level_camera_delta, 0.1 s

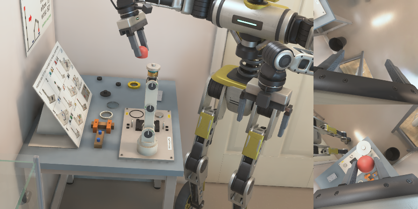R -12 521 1222, 36 91 -18, -44 0 -90, 43. L 336 583 906, 0 100 0, 84 0 -55, 110. Base. Camera 936, 4 51 86, 100 -8 0

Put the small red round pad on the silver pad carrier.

R514501494499500500487 L500500500 B500500500
